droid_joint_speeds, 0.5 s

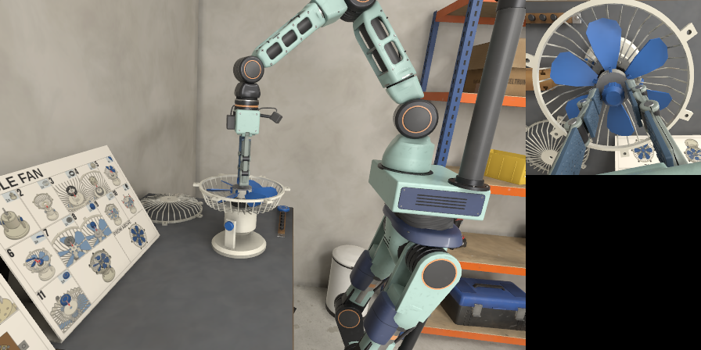R joints 13 29 30 107 -18 49 -169, 488 90 212, -1 0 -100, -26 97 1, 39. Torso joints 427. Base. Camera 369 941 449, 7 -96 -26, -99 -10 7

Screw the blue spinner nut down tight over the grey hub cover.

[-0.02, -0.01, -0.04, 0.01, 0.03, -0.01, 0.12, 1.00, 0.000, 0.000, 0.000, 0.000]
